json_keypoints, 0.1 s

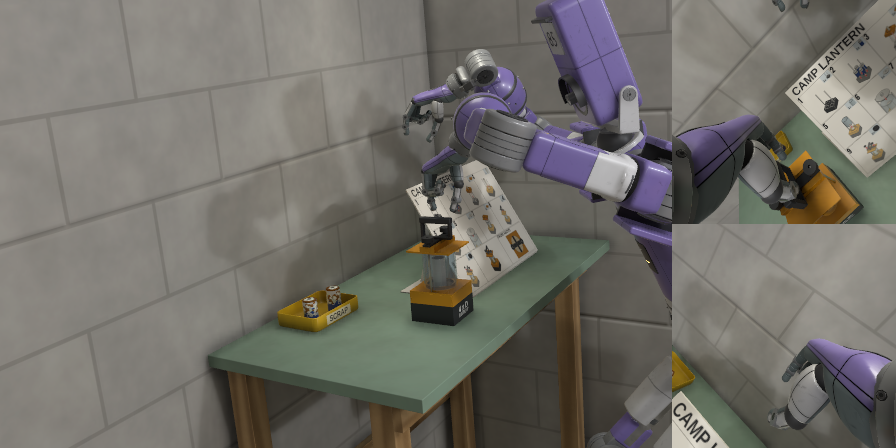R 465 -394 381, 32 -11 -94, 89 -30 34, 28, tips 16 17 124, 15 77 126, 6 44 74, -10 40 66. L 441 -125 251, 8 10 -99, -78 63 0, 21, tips 15 -21 124, 15 -72 125, 6 -43 74, -10 -40 66. Base. Camera 588 1597 643, 5 -97 -23, -99 -3 -11
{"right": {"points": [426.6, -380.9, 493.6, 443.8, -386.9, 372.6, 486.7, -401.5, 389.0], "thumb": [15.5, 17.1, 124.4], "index": [15.3, 76.8, 125.8], "middle": [6.4, 43.7, 74.3], "ring": [-9.8, 40.0, 66.0]}, "left": {"points": [431.3, -136.5, 370.0, 424.9, -111.9, 250.9, 457.1, -137.7, 251.0], "thumb": [15.2, -21.4, 124.3], "index": [15.2, -71.9, 125.4], "middle": [6.0, -43.4, 73.8], "ring": [-9.8, -40.1, 65.7]}, "base": [0.0, 0.0, 0.000]}

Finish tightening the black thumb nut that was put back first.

{"right": {"points": [426.7, -381.3, 493.8, 444.1, -387.3, 372.8, 486.8, -401.8, 389.2], "thumb": [15.6, 16.9, 124.4], "index": [15.3, 76.9, 125.8], "middle": [6.5, 43.7, 74.4], "ring": [-9.8, 40.1, 65.5]}, "left": {"points": [443.4, -125.7, 377.9, 432.9, -103.8, 258.6, 468.3, -124.2, 258.7], "thumb": [15.4, -21.4, 124.3], "index": [15.0, -71.2, 124.9], "middle": [5.9, -43.3, 73.8], "ring": [-9.7, -40.2, 66.4]}}
